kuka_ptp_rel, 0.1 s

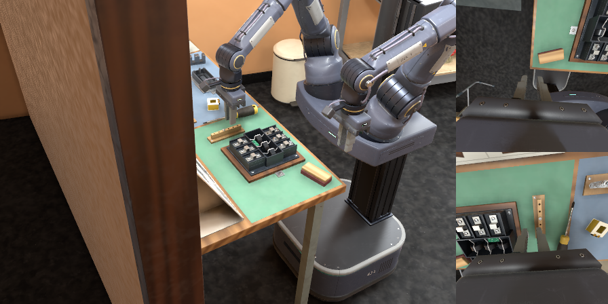R joints -40 45 -32 85 3 60 13, 507 -70 946, 0 0 -100, 1 -100 0, 18. L joints 8 -2 5 114 -21 68 5, 341 289 1027, 0 0 -100, -1 -100 0, 20. Torso joints 499. Base. Camera 1146 1091 1915, -36 -67 -64, -88 48 0

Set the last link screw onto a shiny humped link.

R: PTP_REL {A1 1.32, A2 0.91, A3 0.26, A4 0.08, A5 0.19, A6 -1.31, A7 -0.89}
